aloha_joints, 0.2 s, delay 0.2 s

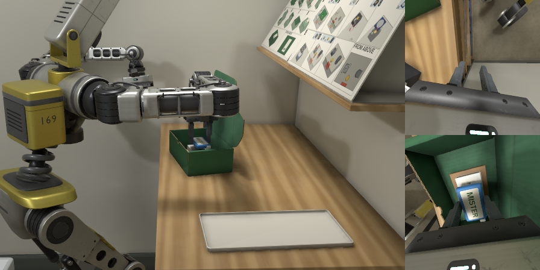R joints 95 47 -94 107 -86 89 -3, 429 -187 863, 0 0 -100, 89 -46 -1, 51. L joints 100 47 -93 100 -73 84 -94, 448 162 909, -3 -22 -98, -55 82 -16, 35. Torso joints 304. Base. Camera -614 -1185 1356, 69 65 -31, 69 -72 3
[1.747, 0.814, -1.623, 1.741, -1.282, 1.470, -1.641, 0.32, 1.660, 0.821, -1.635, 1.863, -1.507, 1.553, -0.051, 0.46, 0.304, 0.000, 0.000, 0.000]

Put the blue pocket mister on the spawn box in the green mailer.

[1.739, 0.815, -1.627, 1.742, -1.288, 1.463, -1.643, 0.32, 1.611, 0.813, -1.653, 1.853, -1.554, 1.510, -0.061, 0.46, 0.308, 0.000, 0.000, 0.000]
